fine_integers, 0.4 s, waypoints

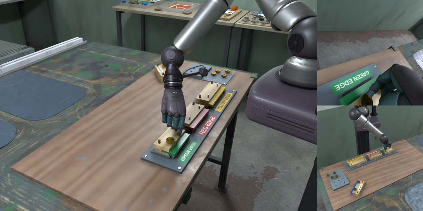R 353 156 59, 0 -1 -100, -67 74 -1, 10, tips 13 29 124, 16 63 125, 6 44 65, -10 41 58, -22 41 53. Base. Camera -96 808 602, 55 -67 -50, -77 -64 1
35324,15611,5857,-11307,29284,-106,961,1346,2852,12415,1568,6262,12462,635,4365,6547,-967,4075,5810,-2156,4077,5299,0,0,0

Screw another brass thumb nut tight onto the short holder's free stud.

35322,15641,5902,4956,31023,70,0,1741,4747,11867,1781,4751,11958,633,4415,6342,-1015,4207,5603,-2154,4165,5129,-1,-8,4
